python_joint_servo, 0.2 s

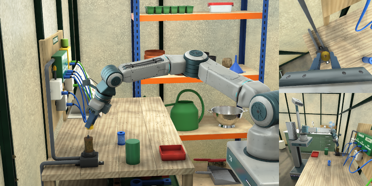R joints 63 73 83 87 -93 66 -132, 692 -251 171, 42 -18 -89, -36 -93 1, 27. Torso joints 552. Base. Camera 578 1206 650, -6 -97 -24, -100 6 -2
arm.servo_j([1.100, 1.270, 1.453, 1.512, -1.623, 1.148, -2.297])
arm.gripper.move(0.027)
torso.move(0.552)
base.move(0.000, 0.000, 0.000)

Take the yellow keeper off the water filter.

arm.servo_j([1.180, 1.295, 1.449, 1.560, -1.659, 1.134, -2.277])
arm.gripper.move(0.001)
